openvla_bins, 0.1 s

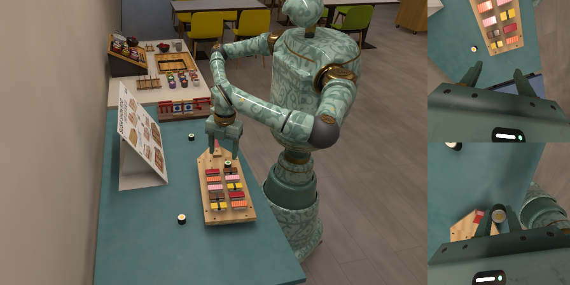R 38 -73 1554, -1 81 59, 79 -35 50, 31. L 31 33 1043, -1 82 57, 92 23 -31, 69. Base. Camera 1713, 1 -82 -57

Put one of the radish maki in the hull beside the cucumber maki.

134 139 113 128 128 128 58 128 128 128 128 128 128 160 128 128 128
